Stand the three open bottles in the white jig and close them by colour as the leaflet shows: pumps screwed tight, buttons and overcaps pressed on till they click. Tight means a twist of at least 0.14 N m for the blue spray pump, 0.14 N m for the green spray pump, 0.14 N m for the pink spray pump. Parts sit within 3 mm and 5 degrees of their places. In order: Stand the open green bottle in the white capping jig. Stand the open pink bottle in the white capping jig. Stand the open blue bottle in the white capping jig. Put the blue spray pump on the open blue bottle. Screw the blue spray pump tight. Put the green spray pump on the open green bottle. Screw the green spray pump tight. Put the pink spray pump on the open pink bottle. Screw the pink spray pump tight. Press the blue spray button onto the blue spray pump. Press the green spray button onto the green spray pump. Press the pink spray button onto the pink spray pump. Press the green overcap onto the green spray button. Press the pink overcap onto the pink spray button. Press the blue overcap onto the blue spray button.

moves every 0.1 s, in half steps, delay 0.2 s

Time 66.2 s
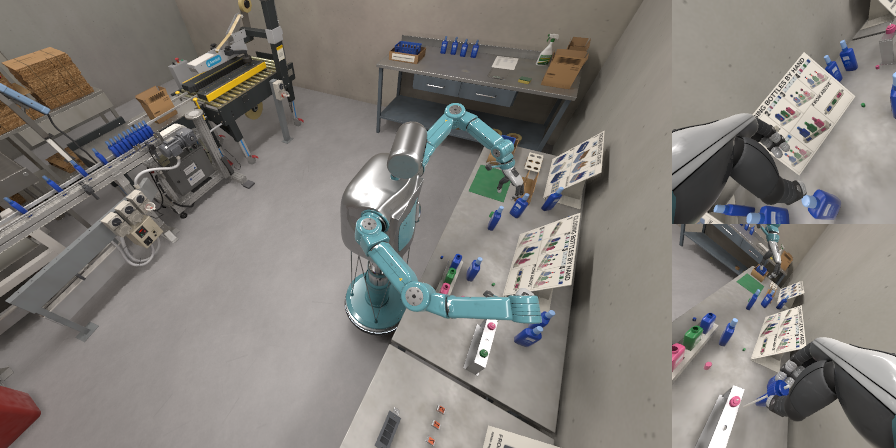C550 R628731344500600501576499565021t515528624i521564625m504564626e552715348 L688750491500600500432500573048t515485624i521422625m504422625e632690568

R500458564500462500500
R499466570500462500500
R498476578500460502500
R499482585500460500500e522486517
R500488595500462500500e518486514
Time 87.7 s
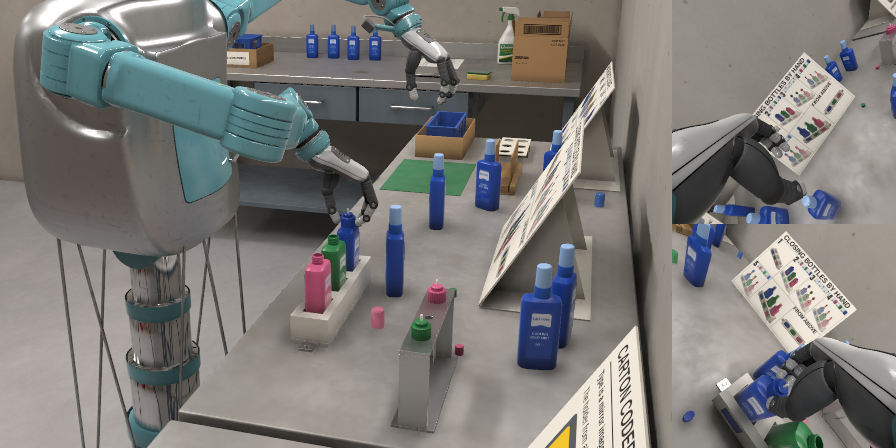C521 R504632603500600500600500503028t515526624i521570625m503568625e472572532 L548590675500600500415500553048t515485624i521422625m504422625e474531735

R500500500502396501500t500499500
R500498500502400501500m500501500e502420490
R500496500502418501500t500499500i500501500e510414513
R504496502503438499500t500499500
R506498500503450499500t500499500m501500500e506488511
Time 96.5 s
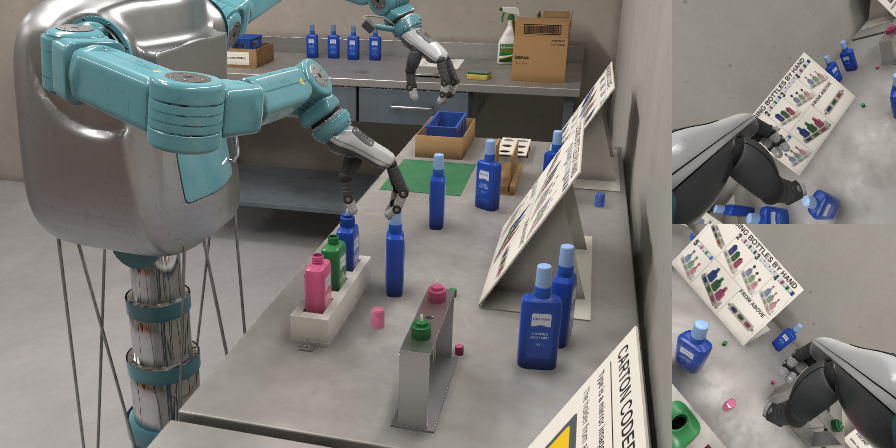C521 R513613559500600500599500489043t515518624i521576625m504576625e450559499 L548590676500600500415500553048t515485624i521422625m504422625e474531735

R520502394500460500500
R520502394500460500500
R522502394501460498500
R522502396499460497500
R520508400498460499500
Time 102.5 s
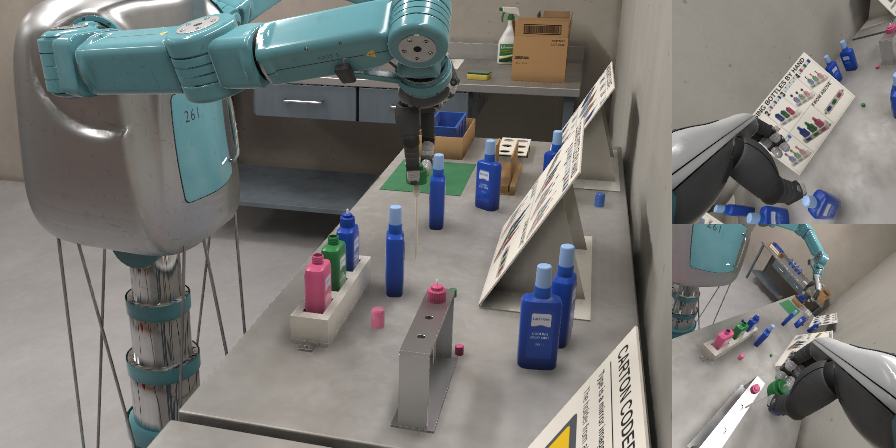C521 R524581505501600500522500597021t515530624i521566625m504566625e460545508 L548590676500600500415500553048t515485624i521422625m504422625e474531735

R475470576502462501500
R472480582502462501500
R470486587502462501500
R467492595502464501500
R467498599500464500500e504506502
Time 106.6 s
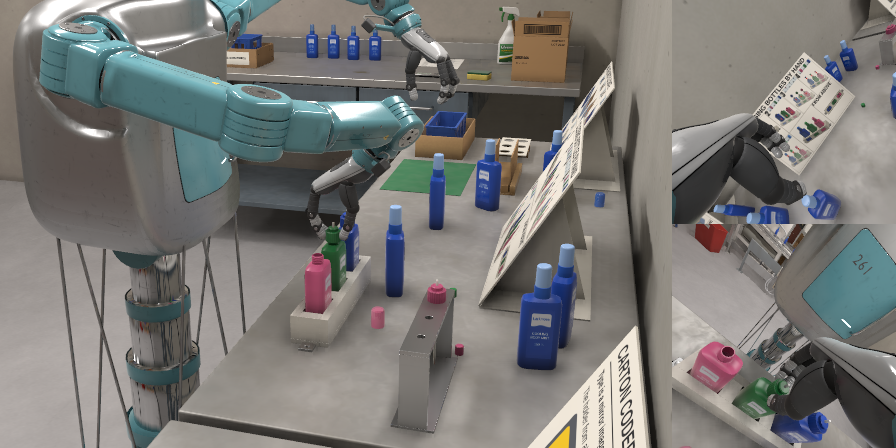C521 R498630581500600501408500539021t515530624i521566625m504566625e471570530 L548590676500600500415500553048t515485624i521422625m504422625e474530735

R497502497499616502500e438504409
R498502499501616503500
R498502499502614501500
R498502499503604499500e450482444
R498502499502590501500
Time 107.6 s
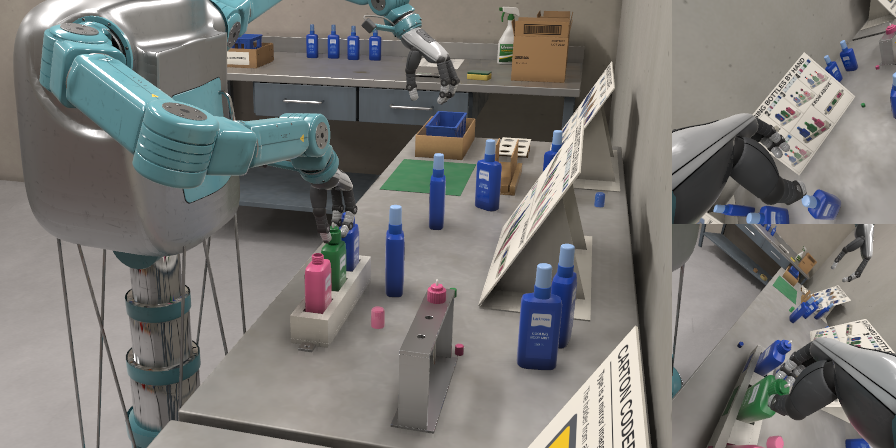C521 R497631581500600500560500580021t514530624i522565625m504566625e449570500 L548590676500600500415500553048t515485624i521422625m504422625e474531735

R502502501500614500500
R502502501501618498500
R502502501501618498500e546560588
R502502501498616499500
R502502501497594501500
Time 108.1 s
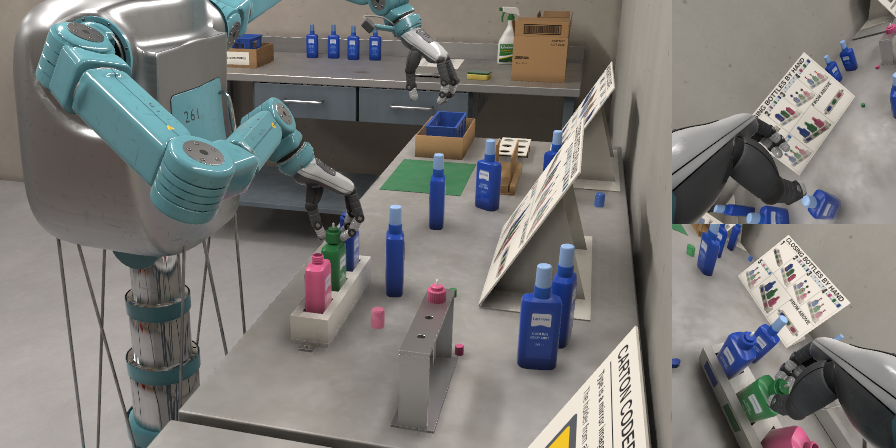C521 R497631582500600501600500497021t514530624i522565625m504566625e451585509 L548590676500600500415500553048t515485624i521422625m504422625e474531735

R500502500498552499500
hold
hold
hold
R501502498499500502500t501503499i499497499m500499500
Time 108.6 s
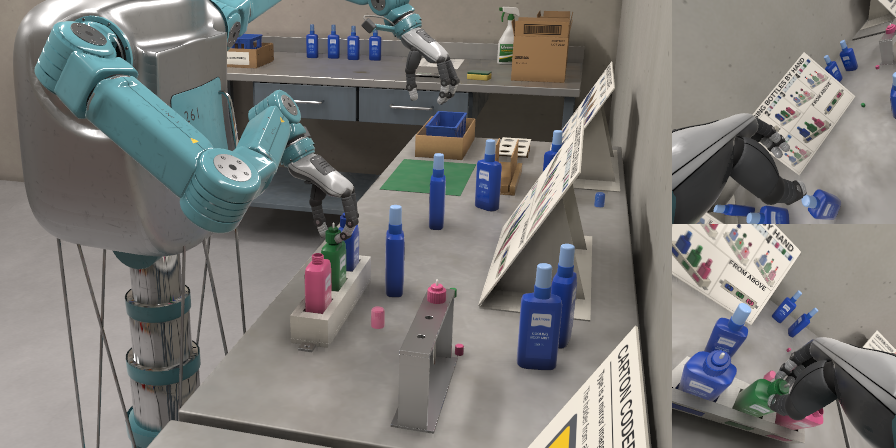C521 R498631582501600501584500446021t514530624i522565625m504566625e458594525 L548590676500600500415500553048t515485624i521422625m504422625e474531735

Rt500501500i500499500m500499500
Rt500499500i500501500m500501500
R498500499500492500500t500499500i500502500m500502500
R501500498500452500500t500498500i500503500m500503500e487472453
R501500498500410500500t500497500i500503500m500503500
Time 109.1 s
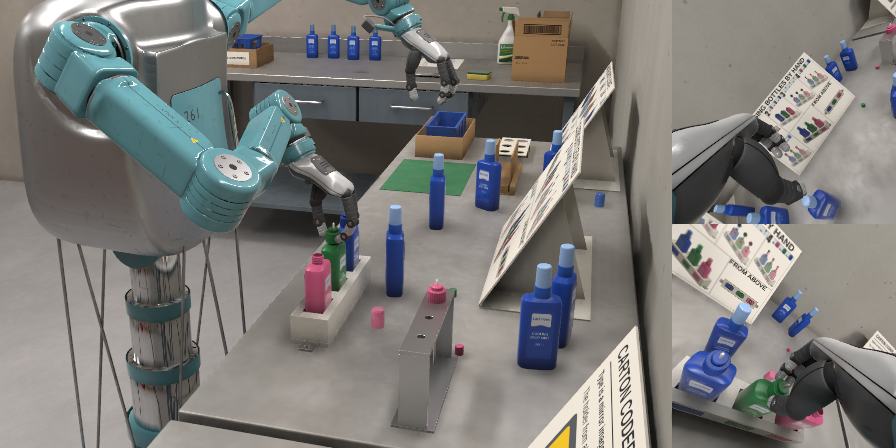C521 R498631582500600500585500447023t514528624i522566625m504566625e458594525 L548590676500600500415500553048t515485624i521422625m504422625e474531735

R500500496500390500500
R499500497500386500500e455440410
R498498499503386499500t500498500
R500498500502388501500t501498500
R501496498503400499500e494428467
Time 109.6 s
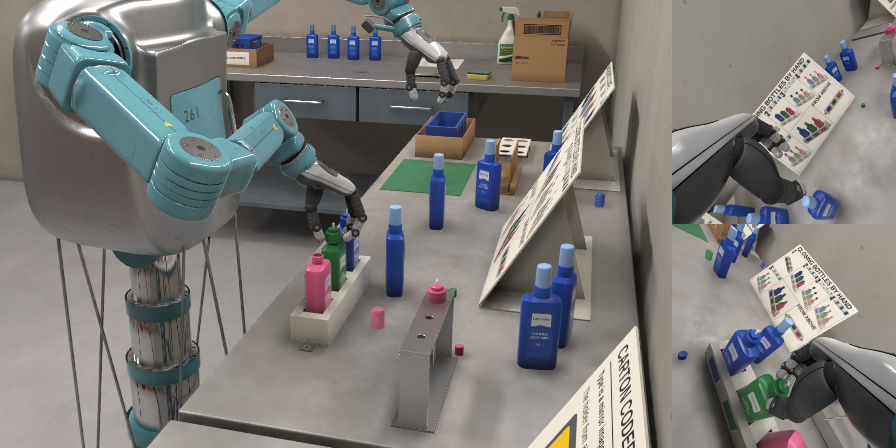C521 R497631581499600499596501528029t514525624i522570625m504570625e451583507 L548590675500600500415500553048t515485624i521422625m504422625e474531735

R503496497504412500500
R503498497502420501500
R504498500502422501500
R504498500503422499500m500501500
R502496501501418498500e525522528
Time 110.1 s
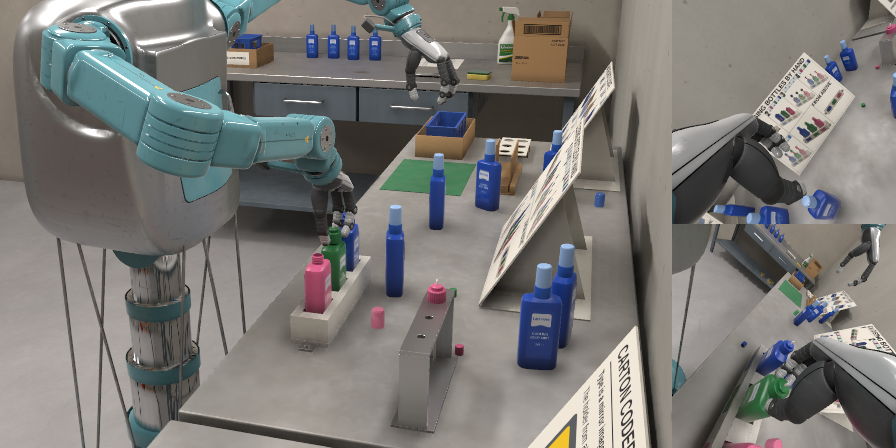C521 R497631581500600499543501590031t515524624i522570625m504570625e450567500 L548590676500600500415500553048t515485624i521422625m504422625e474530735

R499498502500404500500
R499500502500392500500
R501500503502386501500
R499500502500384500500e562494586
R499500502498386499500
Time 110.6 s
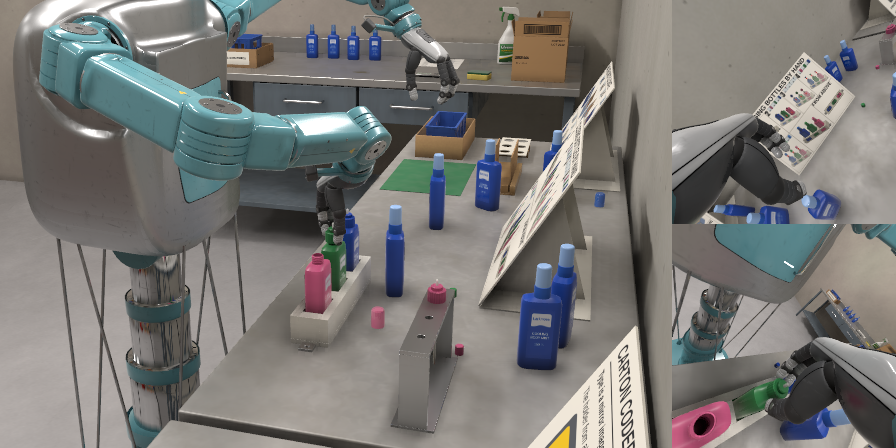C521 R498631581500600500469500595032t515524624i522570625m504571625e459571510 L548590675500600500415500553048t515485624i521422625m504422625e474531735

R500498500498400499500
R500500500498440499500
hold
hold
hold
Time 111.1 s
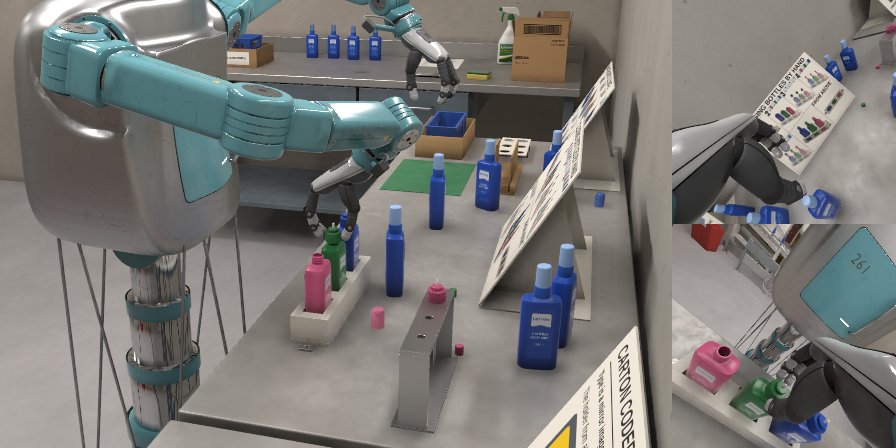C521 R498631582500600501407499536032t515524624i522570625m504571625e471570530 L548590676500600500415500553048t515485624i521422625m504422625e474531735

Rt500504500i499497500m500497500
Rt500505500i499496500m500496500
Rt500505500i500496500m500496500
Rt500501500i500496500m500496500
Rt500499500i500501500m500496500
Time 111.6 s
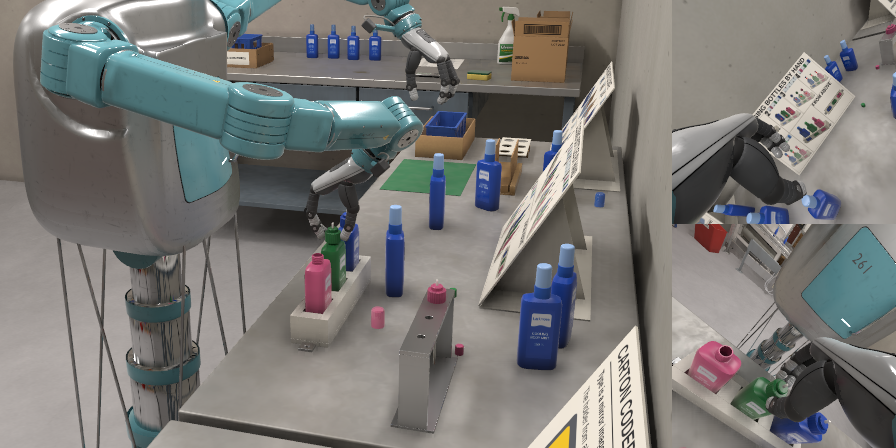C521 R498631581500600501407500536025t515527624i521567625m504567625e471570530 L548590676500600500415500553048t515485624i521422625m504422625e474531735

Ri500501500m500496500
Rm500496500
Rm500498500
Rt501506499i500497500m500500499
Rt501509498i500495499m500500499
R501500498500514500500m500499499
R501500498500554500500t500508498m500497499e478500454
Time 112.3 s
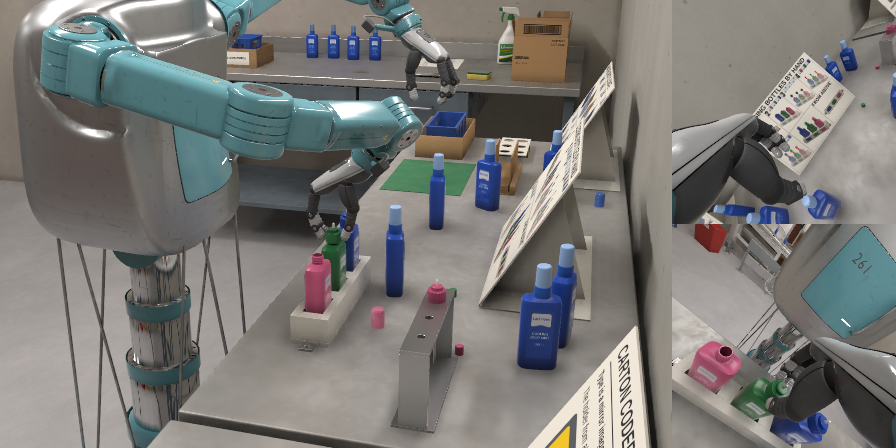C521 R498631581500600501407500536024t515526625i521567625m504562625e471570530 L548590676500600500415500553048t515485624i521422625m504422625e474531735

R501500498500594500500t501509498i500495498
R498500499500612500500t502510498i499494498m501496499
R498500499502614501500t502511497i499493498e439500412
R500500500502612501500t502513497i499492498m500495499
R501500498502608501500t503514496i500491498m500495498
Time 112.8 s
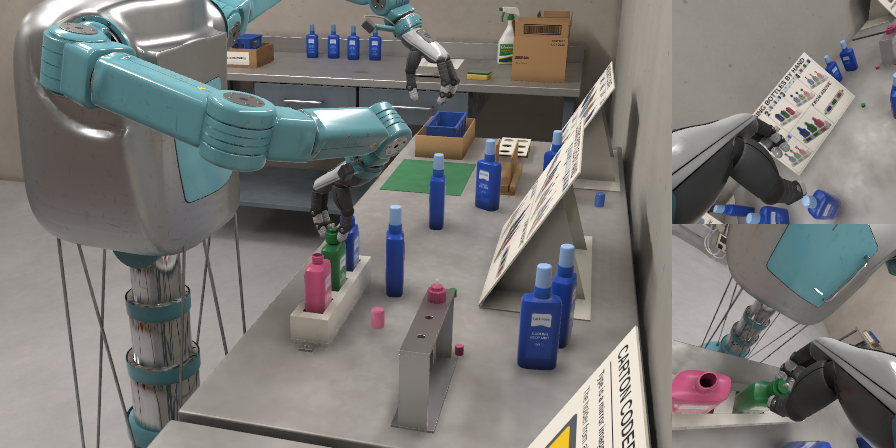C521 R498631581501600499441501581020t514529624i521565625m504563625e464571517 L548590675500600500415500553048t515485624i521422625m504422625e474531735

R501500498502598501500
R500500500502586501500
R497500501502580501500
R497500501500578500500
R497500501500578500500
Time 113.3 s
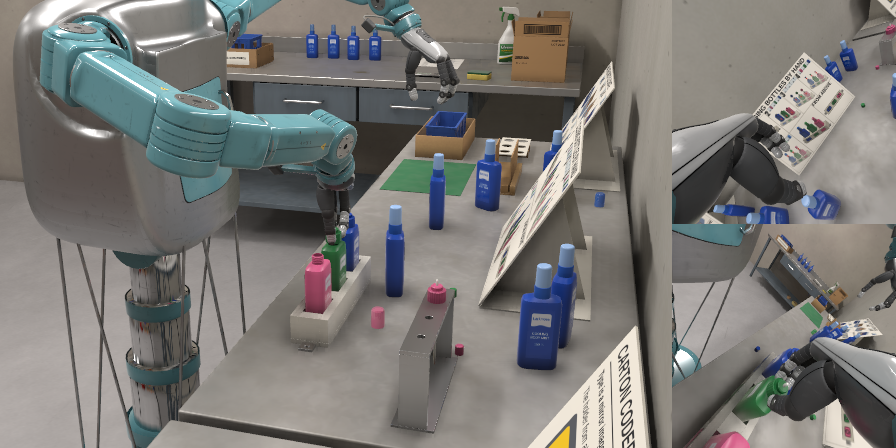C521 R498631581500600499522501598020t515530624i522565625m504563625e452567502 L548590676500600500415500553048t515485624i521422625m504422625e474531735

R499502502500584500500
R500502500500598500500
R502500501500610500500
R502500501501616498500
R502500501500616500500
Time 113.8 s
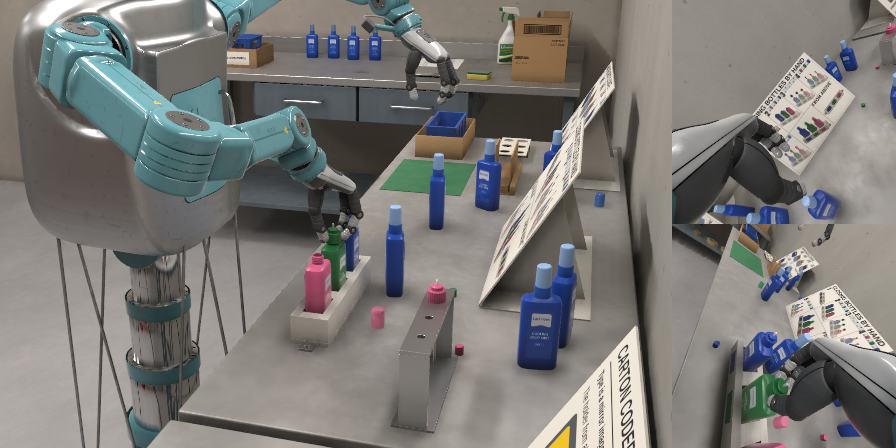C521 R497631581499600500587501549020t515530624i522565625m504563625e449575502 L548590675500600500415500553048t515485624i521422625m504422625e474531735

R500502500499616502500
R500500500497598501500e538544590
R497500501496556500500
hold
Rt502509498i499493498m500496499
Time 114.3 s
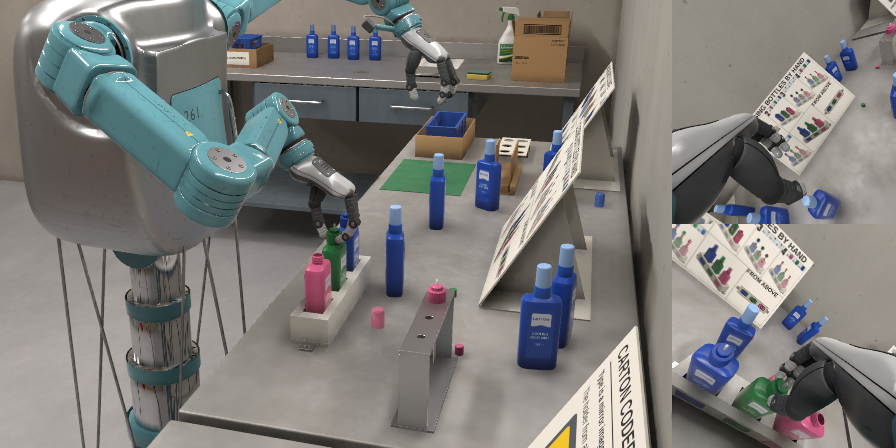C521 R498631581500600502588501453020t515529624i522565625m504563625e458590522 L548590676500600500415500553048t515485624i521422625m504422625e474530735

Rt502508498i499494498
Rt501505499i499496499m500498499
Rt500501500i500499500m500500499
Rt500500499i500501500m500501500
R501500498500498500500t500499500i500502500m500502500
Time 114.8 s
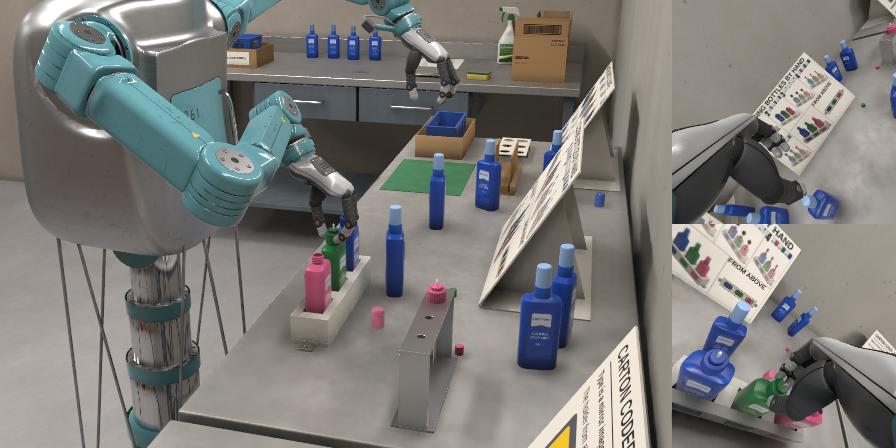C521 R498631581500600500584500446020t515529624i522565625m504563625e459591524 L548590676500600500415500553048t515485624i521422625m504422625e474531735

R501500498500480500500t500499500i500502500m500502500
R500500500500440500500t500498500i500503500m500503500
R500500500500404500500t500497500m500503500e466452414
R499500497502388501500t500498500
R498500499502384501500i500501500m500503500
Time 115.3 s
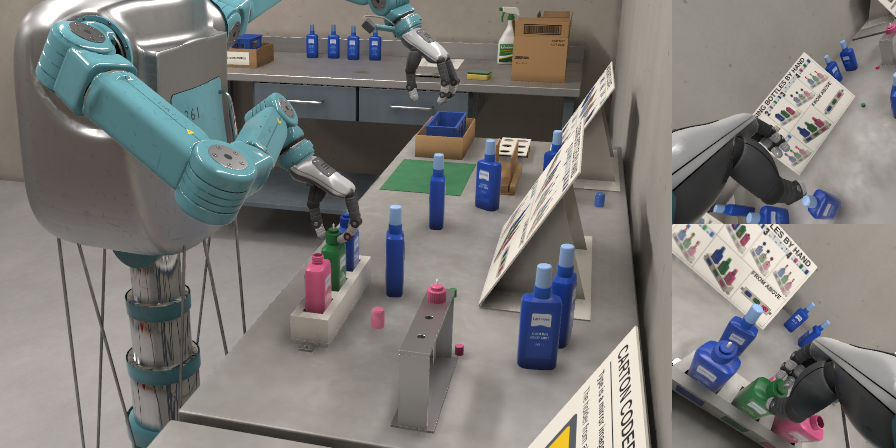C521 R498631581500600500593500463026t515526624i522568625m504565625e457589519 L548590676500600500415500553048t515485624i521422625m504422625e474531735

R499500502502384501500e463436433
R500498500503390499500e482424454
R503496499503406499500
R503496499503420499500
R503498499502424501500
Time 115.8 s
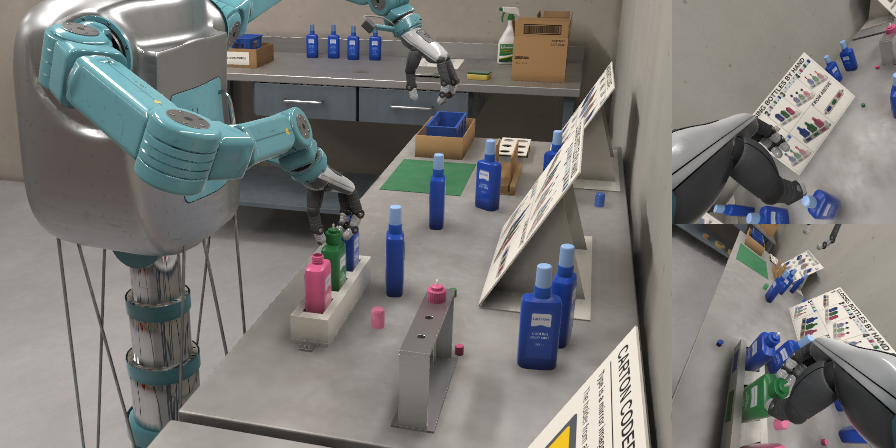C521 R497631581500600499574501567031t515524624i522570625m504569625e449572501 L548590676500600500415500553048t515485624i521422625m504422625e474531735

R503498499502426501500
R504500502502426501500
R502500501500418500500e524532530
R499500502500402500500
R497500501503390499500
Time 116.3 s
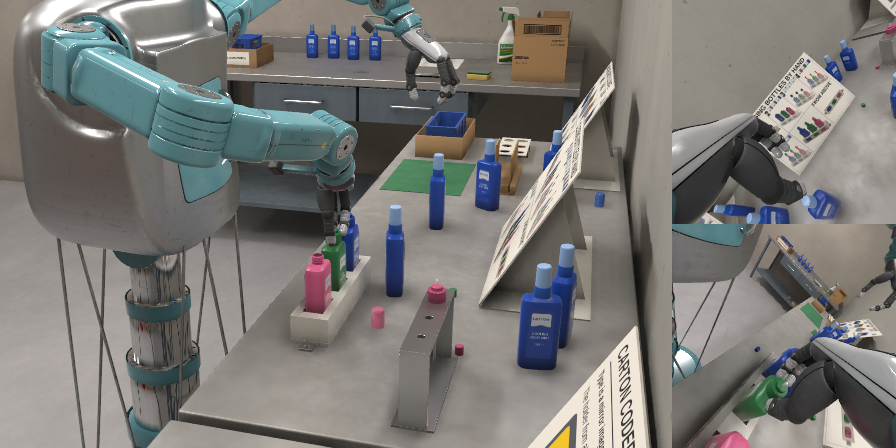C521 R498631581500600500514501599031t515524624i522570625m504570625e453565502 L548590676500600500415500553048t515485624i521422625m504422625e474531735

R499498502503386499500
R499500502500386500500e563496589
R499500502498386499500
R500500500496402498500
R500500500496444498500
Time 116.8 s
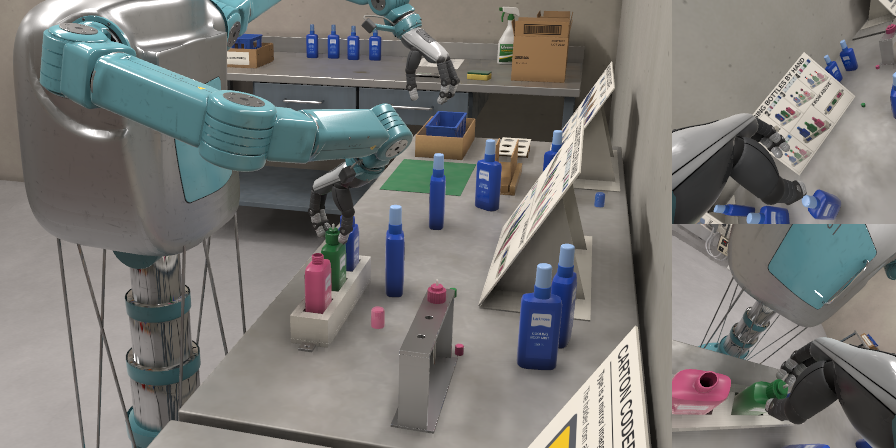C521 R498631581500600502432499573031t515524624i522570625m504570625e466571519 L548590675500600500415500553048t515485624i521422625m504422625e474531735

hold
hold
hold
Rt500504500i499496500m500497500
Rt500505500i499495500m500496500
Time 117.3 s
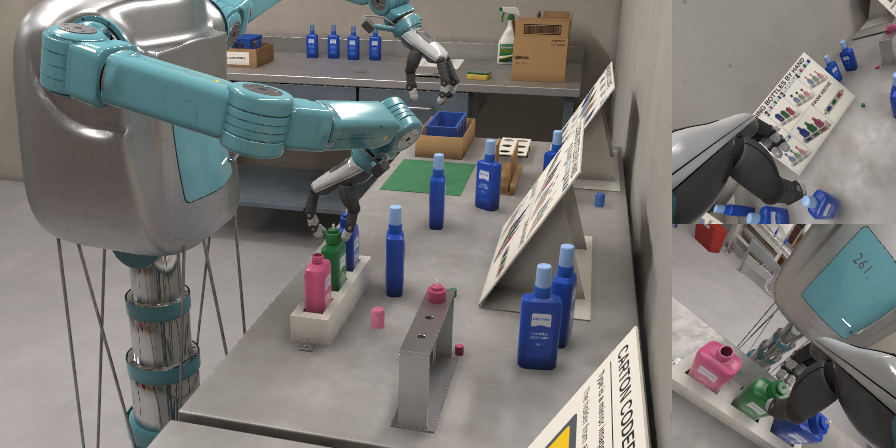C521 R498631581500600501407500536031t515524624i522570625m504570625e471569530 L548590675500600500415500553048t515485624i521422625m504422625e474531735

Ri500495500m500496501
Rt500499500i500495500m500496501
Ri501500500m500495500
Ri500501500m500494500
Rm500494500
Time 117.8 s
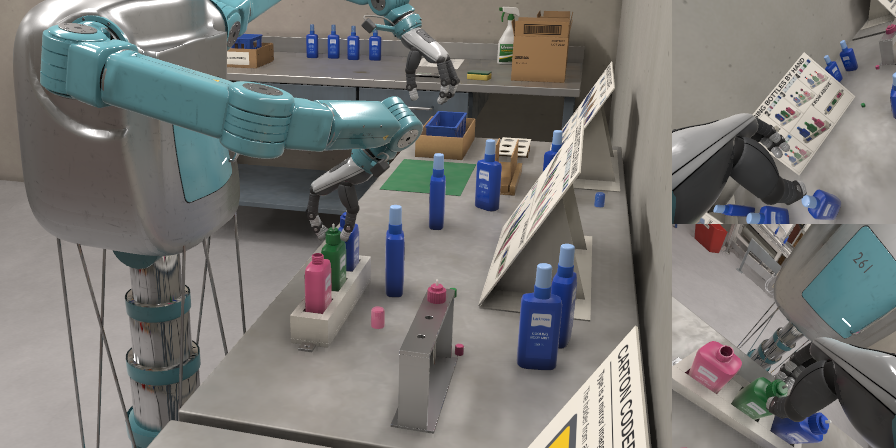C521 R498631581500600500407500536024t514526624i521565626m504564626e471569530 L548590676500600500415500553048t515485624i521422625m504422625e474531735

Rt501504499i500497499m500499499
Rt501509498i500494498m501499498
Rt501511498i500493498
R500500500500518500500m500497499
R500500500500560500500t501510498i499493499m500496499e477502451
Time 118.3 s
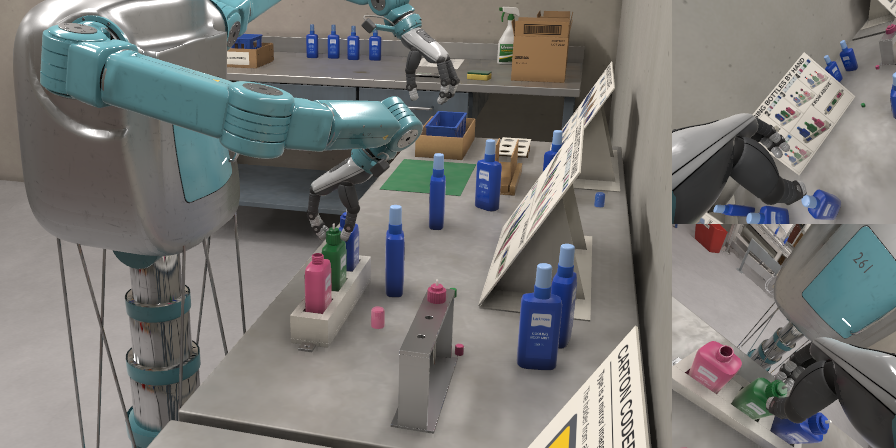C521 R498631581500600500407500536021t515527624i522564625m504562625e471569530 L548590676500600500415500553048t515485624i521422625m504422625e474531735

R501500498500596500500
R501500498502612501500t502511497i499492498m500495498e444504410
R501502498502614501500t502513497i499491497
R501502498502612501500t503515496i499490497m500494498
R501502498500608500500e447480435
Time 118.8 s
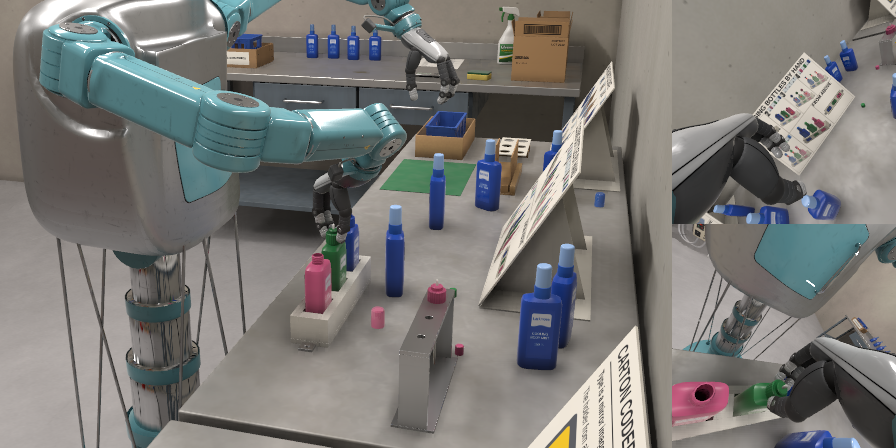C521 R498631581500600500451501587020t514528624i521564625m504562625e464570517 L548590675500600500415500553048t515485624i521422625m504422625e474531735

R499500497502596501500
R499500497502584501500m501495498
R498502499502580501500e473498476
R497502501500578500500
R497502501500578500500
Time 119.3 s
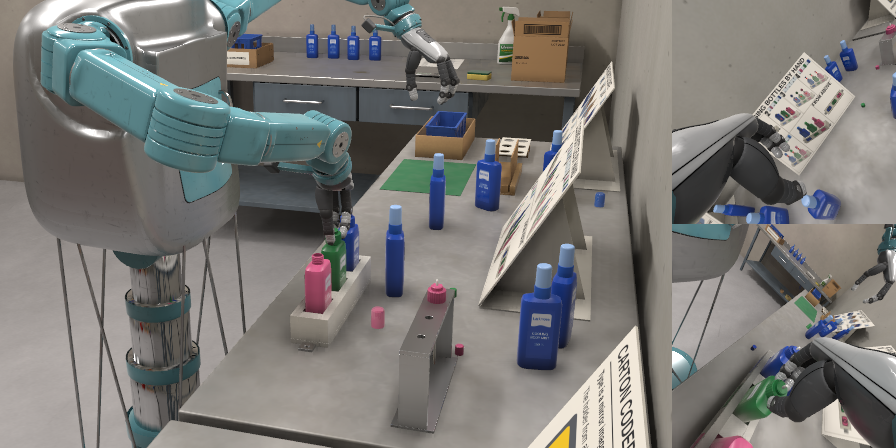C521 R498631581499600499536501593020t514528624i521564625m504561625e452566502 L548590676500600500415500553048t515485624i521422625m504422625e474531735

R500502500500586500500
R500502500500602500500
R500502500499612497500
R500502500499616497500
R502502501500616500500e547560585
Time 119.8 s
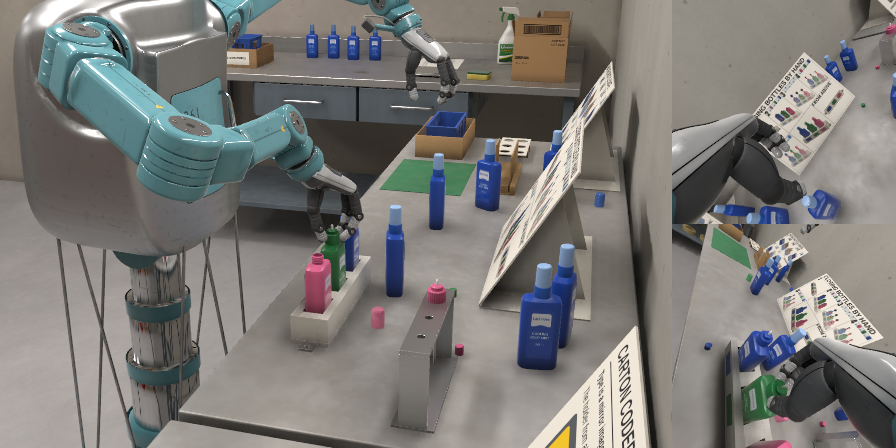C521 R497631581499600500593501537020t515528624i521564625m504561625e449575502 L548590676500600500415500553048t515485624i521422625m504422625e474531735

R502502501500616500500
R500500500498594499500
R497500501496552500500
hold
Rt501512497i500492497m500496498
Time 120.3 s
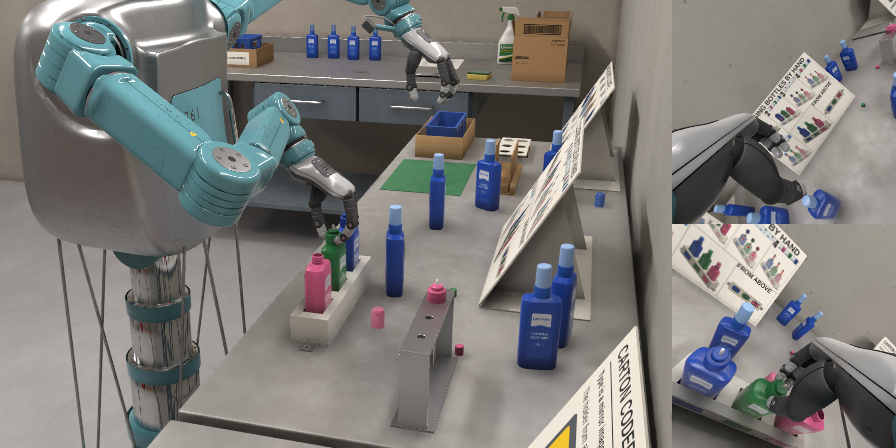C521 R498631581500600501586501448020t515528624i521563625m504561625e458590522 L548590676500600500415500553048t515485624i521422625m504422625e474531735

R498500499500500500500t501509498i500493498m500497499
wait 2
Rt501505499i500496499m500498499
R500500500500498500500t500501500i500499500m500499500
Rt500499500i500501500m500501500
R500500500500492500500t500499500i500502500m500502500
R500500500500456500500t500498500i500502500m500502500e489474459
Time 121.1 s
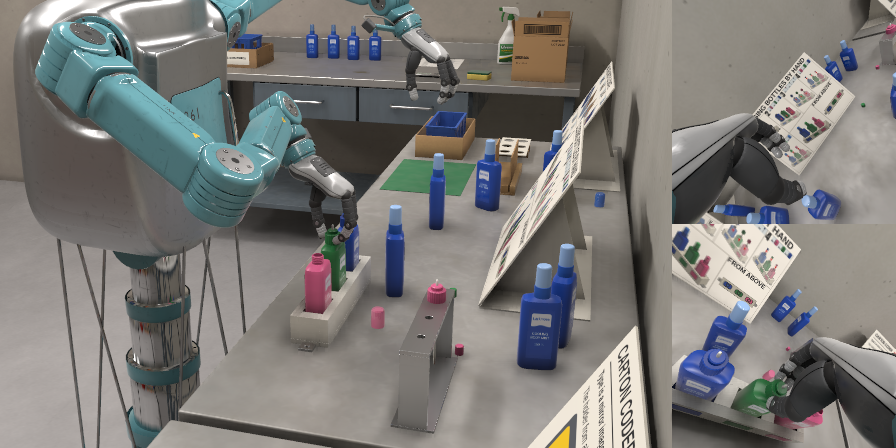C521 R498631581500600500584500446021t515527624i522564625m504562625e459591524 L548590676500600500415500553048t515485624i521422625m504422625e474531735

R500500500500418500500t500497500i500503500m500503500
R501500498500398500500t500496500i500504500m500504500
R501500498500394500500t500499500i500503500m500505500e456444414
R500498500503392499500m500505500
R500498500502394501500m500503500
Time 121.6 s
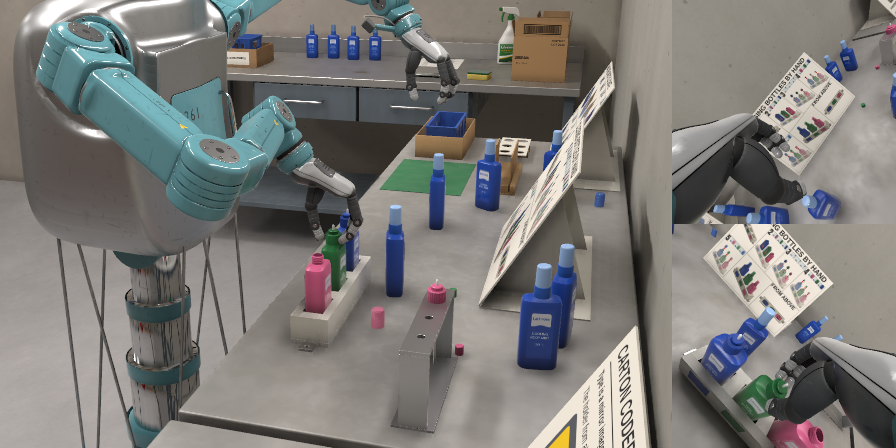C521 R498631581499600500600500492029t514523624i522568626m504566626e454584512 L548590675500600500415500553048t515485624i521422625m504422625e474531735

R500498500502402501500e486440466
R500498500503412499500i499500500e505430483
R503498499503420499500
R505498498502424501500
R504498500502426501500
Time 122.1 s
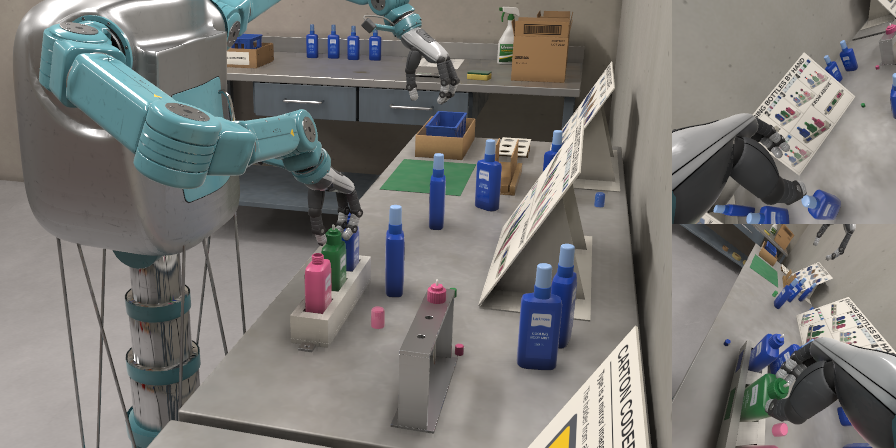C521 R497631581499600499572501569032t515523624i522570626m504570626e449568500 L548590675500600500415500553048t515485624i521422625m504422625e474530735

R502498501501422498500e521518522
R499498502501410498500
R499500502502400501500
R501500503502396501500
R499500502500394500500
